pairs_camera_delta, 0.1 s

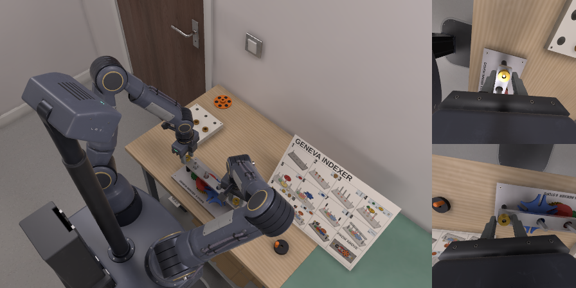R 74 206 1339, 0 61 79, -84 -43 33, 34. L -114 53 1458, 0 61 79, 59 -64 50, 34. Base. Camera 1292, 0 -61 -79

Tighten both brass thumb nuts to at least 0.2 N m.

R: position x=+1 y=+0 z=-1 rotation rx=+0.0 ry=-7.2 rz=-9.2 grip=-34 | L: position x=+0 y=+0 z=+1 rotation rx=+0.0 ry=-7.5 rz=-9.5 grip=-34 | base forward=+0 left=+0 turn_left=+0.0
